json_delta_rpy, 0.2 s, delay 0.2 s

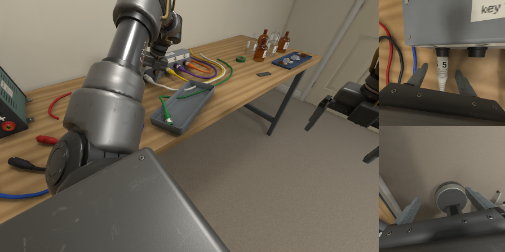R 518 40 951, 0 0 -100, 0 -100 0, 110. L 385 751 859, -35 25 -90, 89 -20 -40, 66. Camera 101 65 1227, 44 57 -70, 79 -62 0

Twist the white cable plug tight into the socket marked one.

{"right": {"position": {"x": -0.1, "y": 0.0, "z": 0.0}}, "left": {"position": {"x": -1.0, "y": 0.4, "z": 0.0}, "rotation": {"roll": -0.9, "pitch": -3.5, "yaw": -7.3}, "grip": 0.63}}
